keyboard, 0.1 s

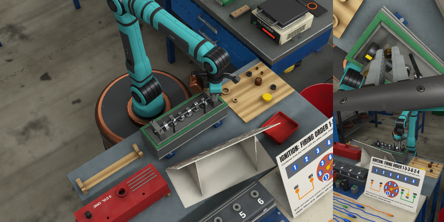R 106 1392 1063, 0 100 0, -2 0 -100, 12. Camera 1553, -6 81 58, 100 7 0

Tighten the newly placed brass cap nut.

> z12
